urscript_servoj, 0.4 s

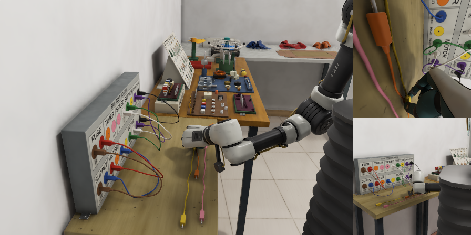R joints -5 15 88 -45 -74 26, 334 -483 11, -39 -66 -64, 86 -52 0, 0, tips 15 34 125, 17 56 126, 6 43 71, -10 40 63, -21 40 56. Torso joints 396. Base. Camera 752 303 532, -37 -83 -42, -91 41 0
servoj([-0.0828, 0.2585, 1.5389, -0.7867, -1.2971, 0.4527])
rq_move(254)
set_thumb([0.015, 0.034, 0.125])
set_index([0.017, 0.056, 0.126])
set_middle([0.006, 0.043, 0.071])
set_ring([-0.010, 0.040, 0.063])
set_little([-0.021, 0.040, 0.056])
set_torso([0.396])
set_base([0.000, 0.000, 0.0000])

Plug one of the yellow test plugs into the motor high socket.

servoj([-0.1739, 0.3053, 1.7372, -0.6986, -1.2496, 0.2698])
rq_move(255)
set_thumb([0.017, 0.048, 0.121])
set_index([0.018, 0.041, 0.121])
set_middle([0.006, 0.043, 0.066])
set_ring([-0.010, 0.041, 0.058])
set_little([-0.021, 0.040, 0.053])
set_base([0.000, 0.000, 0.0001])
